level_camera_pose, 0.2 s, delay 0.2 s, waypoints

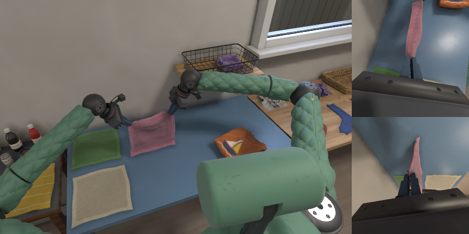R -32 699 886, -43 90 5, 36 22 -91, 6. L -226 694 801, 47 79 39, 37 23 -90, 4. Base. Camera 1714, -1 64 77, 100 1 0
R492675471457590505536522409006 L444674450547579539537523410004 B500500500

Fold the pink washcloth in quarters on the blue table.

R497680459457590506536523410007 L449679438547579540536524410000 B500501500
